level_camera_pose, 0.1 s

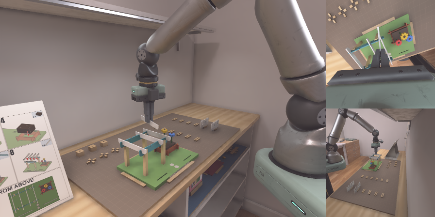R -51 228 671, 0 100 0, 84 0 54, 2. Base. Camera 1202, 0 27 96, 100 0 0
R487557418500600500584500554002 B500500500

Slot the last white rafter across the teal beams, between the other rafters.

R483558406500600500571500571000
